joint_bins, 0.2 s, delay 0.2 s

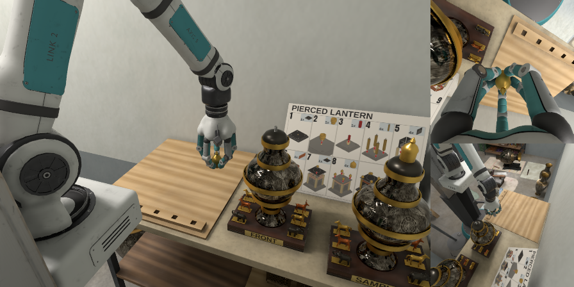R joints 21 18 122 2 41 -82, 465 -149 192, -2 3 -100, 51 86 2, 22, tips 0 -17 147, 18 -5 146, 12 17 146, -12 16 147, -17 -6 147. Torso joints 760. Base. Camera -187 -435 641, 80 36 -48, 38 -92 -5

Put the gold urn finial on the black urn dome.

139 120 112 127 150 67 13 128 128 128 128 128 128 128 128 128 128 128 128 128 128 128 128 128 128 128
